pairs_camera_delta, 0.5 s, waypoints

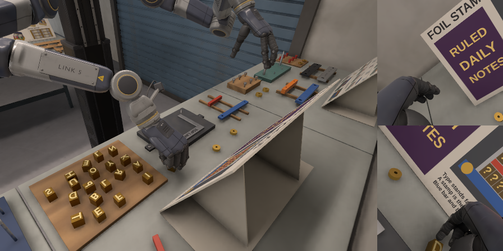R -43 102 587, -4 81 59, 91 28 -31, 15, tips 15 25 125, 15 68 126, 6 43 74, -10 40 66, -21 39 59. L 187 -203 660, -5 81 59, -75 -42 51, 96, tips 15 12 123, 21 -106 124, 4 -106 125, -13 -107 122, -28 -104 102. Base. Camera 1305, 5 -81 -59

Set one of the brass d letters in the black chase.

R: position x=+0 y=+2 z=+1 grip=-11 thumb thumb_x=+0 thumb_y=+6 thumb_z=-1 index index_x=+1 index_y=-6 index_z=-2 middle middle_x=+0 middle_y=+0 middle_z=-1 ring ring_x=+0 ring_y=+0 ring_z=+0 little little_x=+1 little_y=+0 little_z=-1 | L: position x=+0 y=+0 z=+0 rotation rx=+0.0 ry=+0.0 rz=+0.0 | base forward=+0 left=+0 turn_left=+0.0
